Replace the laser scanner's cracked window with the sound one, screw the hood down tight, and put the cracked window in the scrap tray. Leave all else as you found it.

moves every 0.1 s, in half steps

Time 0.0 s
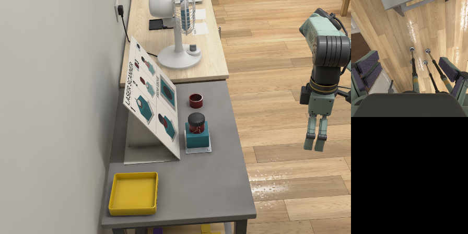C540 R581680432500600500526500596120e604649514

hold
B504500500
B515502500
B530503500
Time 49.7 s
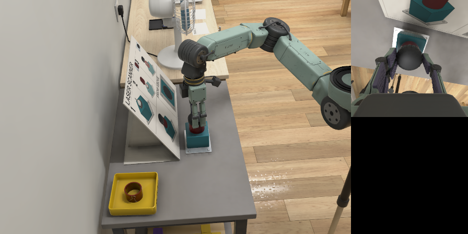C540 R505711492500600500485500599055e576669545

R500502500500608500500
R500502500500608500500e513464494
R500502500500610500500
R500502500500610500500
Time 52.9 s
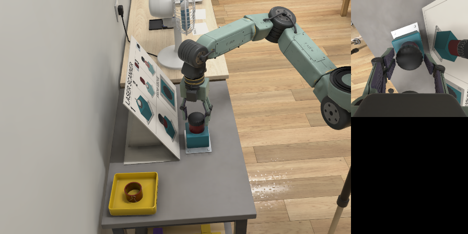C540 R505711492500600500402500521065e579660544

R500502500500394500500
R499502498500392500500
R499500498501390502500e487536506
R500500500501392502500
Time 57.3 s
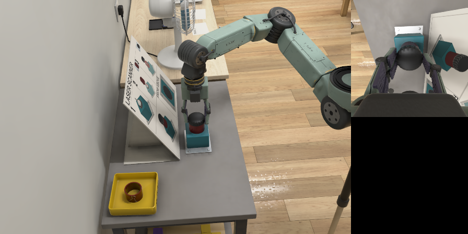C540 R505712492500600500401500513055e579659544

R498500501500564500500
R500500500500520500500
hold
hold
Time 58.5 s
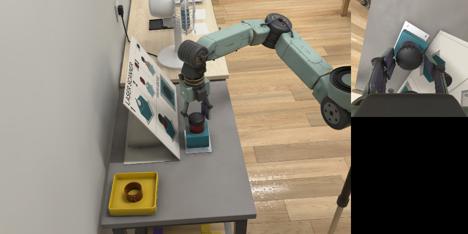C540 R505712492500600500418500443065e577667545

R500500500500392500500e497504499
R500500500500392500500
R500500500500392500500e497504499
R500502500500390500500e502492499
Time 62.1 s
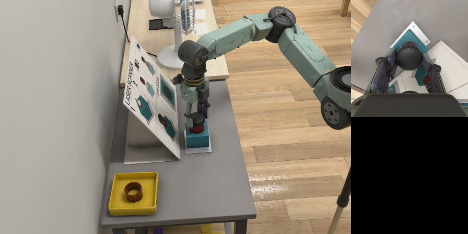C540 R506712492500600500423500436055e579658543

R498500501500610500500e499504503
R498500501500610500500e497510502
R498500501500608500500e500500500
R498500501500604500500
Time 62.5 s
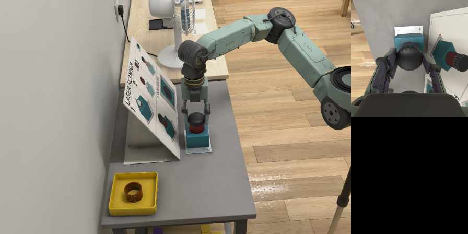C540 R505712492500600500401500514055e579659543

R500500500500562500500
R500500500500522500500
hold
hold
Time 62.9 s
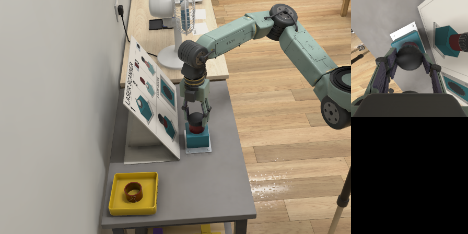C540 R505712492500600500409500541055e580656543

R500500500500494500510
R500500500500482500500
R500500500500446500500
R500500500500410500500e489536509
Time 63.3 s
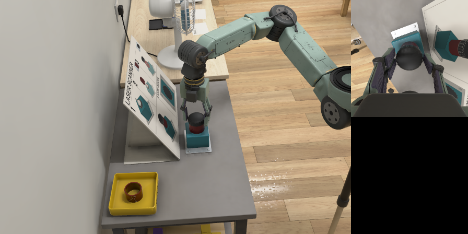C540 R505712492500600500402500522065e579658543

R500500500500392500500
R500502500500390500500
R500500500501390502500
R500500500501390502500
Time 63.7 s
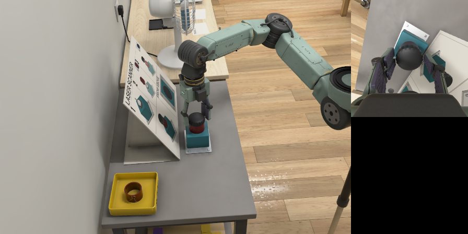C540 R505712492500600500418500443065e577666545

R500500500500390500500e494514502
R500502500502392499500e497502499
R500500500500392500500
R500500500500392500500e503496501
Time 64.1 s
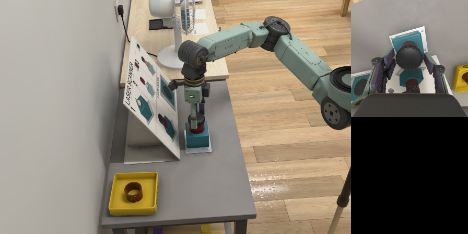C540 R505712492500600500486500401065e576669545

R500500500500388500500
R500498500500390500500e501502502
R500500500500392500500e502494499
R500500500500390500500
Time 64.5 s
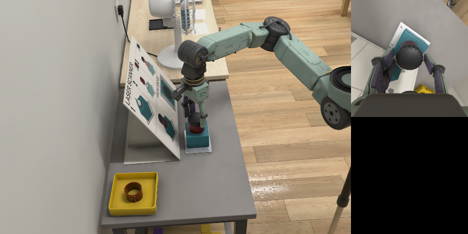C540 R505712492500600500564500423065e576668545

R500500500500388500500e500500500
R498502501500392500500e504490499
R500500500500392500500
R500500500500392500500e500500500
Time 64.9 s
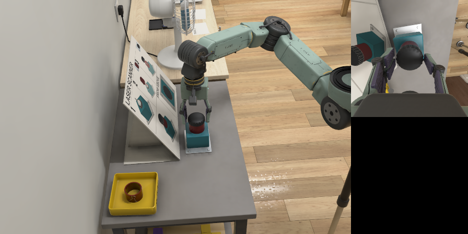C540 R505712492500600500600500498065e576669545

R500500500500392500500e502494499
R500498500500392500500e500500500
R500500500500392500500e502494499
R500500500500400500482
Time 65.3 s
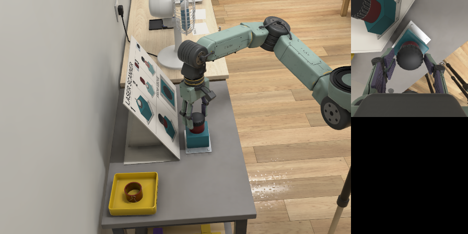C540 R505712492500600500569500573065e576668545

R500500500500444500500
R500502500500494500500
R500500500500550500500
R499500498500590500500
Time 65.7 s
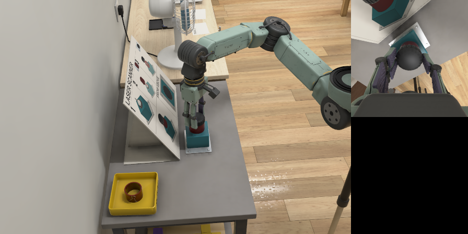C540 R505712492500600500562500578055e576668545

R499500498500604500500
R499500498500606500500
R499500498500608500500
R499500498500606500500
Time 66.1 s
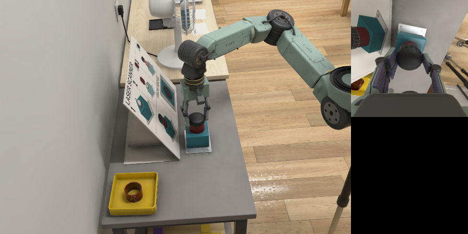C540 R506712492500600500600500510055e579661544

R499500498500606500500e502488496
R499500498500606500500
R499500498500606500500e497504499
R499500498500604500500e497504499
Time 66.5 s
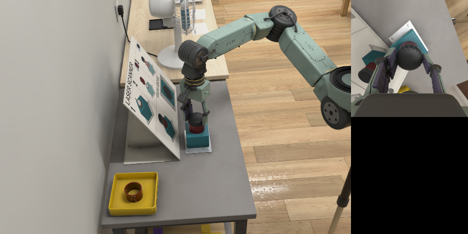C540 R506712492500600500576500435055e579659543

R499500498500608500500e497502499
R499500498500608500500e498502501
R497500499500604500500e498494497
R497500499500608500500e497500499
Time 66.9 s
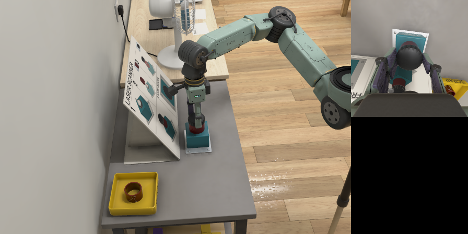C540 R506712492500600500504500400055e579658543

R497500499500604500500e498504501
R499500498500606500500e497510502
R500500500500608500500
R500500500500606500500e500502500
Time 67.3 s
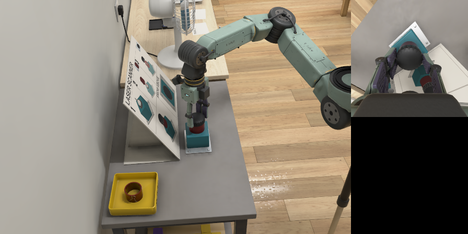C540 R505712492500600500430500429055e579658543

R500500500500604500500e498504501
R500500500500602500500e498502501
R500500500500590500500e496506501
R500500500500568500500
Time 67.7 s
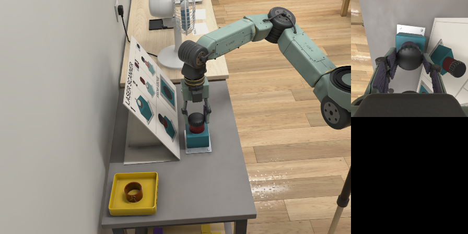C540 R505712492500600500400500495055e579660544

R500500500500540500500
hold
hold
R500500500500504500510
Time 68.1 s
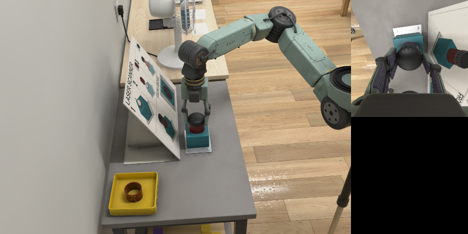C540 R505712492500600500401500511055e579659544

hold
hold
hold
R500498500500500500540
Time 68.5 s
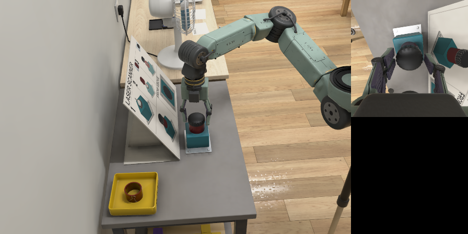C540 R505712492500600500401500512065e579659544

R500484500500500500540
R500468500500500500540
R504450499500500500535
R515436497
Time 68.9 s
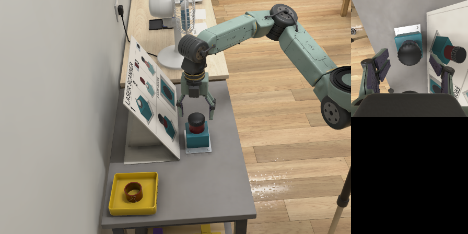C540 R506706492500600500401500512092e580656542

R540440492
R565456486e540482509
R577470485
R578480484
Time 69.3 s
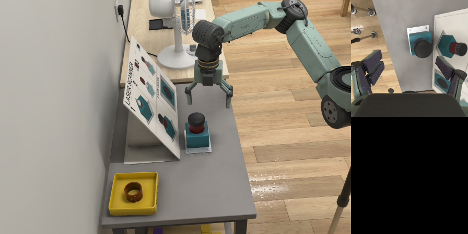C540 R518695489499600500401499512110e589651544

R568486486
R553488489
R529494493
hold
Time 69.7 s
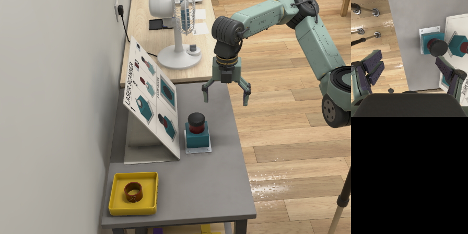C540 R530692487499600500401499512110e597649546

R502500499
hold
R500500500
hold
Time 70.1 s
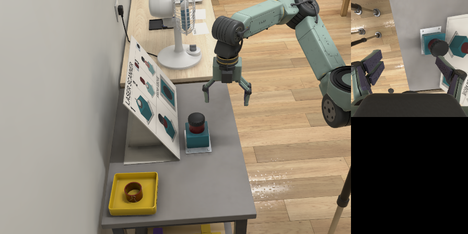C540 R530692487500600500401500512110e597649546

hold
hold
hold
hold
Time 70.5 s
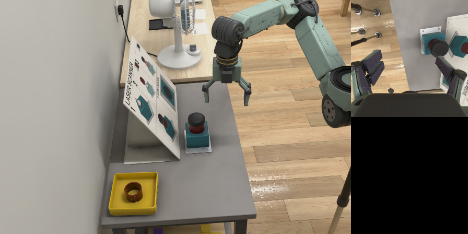C540 R530692487500600500401500512110e596649545

done
